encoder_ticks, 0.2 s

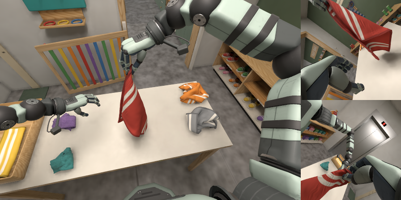R joints 121 34 82 88 35 -55 -94, 460 -4 422, -6 34 -94, -18 92 34, 0, tips 16 31 106, 18 44 106, 3 40 106, -11 39 102. L joints 128 60 31 112 2 -16 -93, 499 183 200, 19 -29 -94, -47 81 -35, 53, tips 13 -6 105, 18 -72 106, 4 -72 105, -11 -72 102. Torso joints 747. Base. Head -10 52. Camera 129 -12 693, 60 -11 -79, -17 -99 0
3422,2432,2982,3044,2441,1422,977,0,16,31,106,18,44,106,3,40,106,-11,39,102,3499,2730,2397,3318,2069,1861,994,53,13,-6,105,18,-72,106,4,-72,105,-11,-72,102,747,0,0,2048,1935,2640

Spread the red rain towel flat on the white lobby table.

3429,2402,2956,2994,2433,1346,932,0,17,65,88,15,24,96,4,29,99,-11,39,102,3500,2730,2397,3320,2069,1862,994,53,13,-6,105,17,-72,106,4,-72,105,-10,-72,102,747,0,0,2048,1936,2641
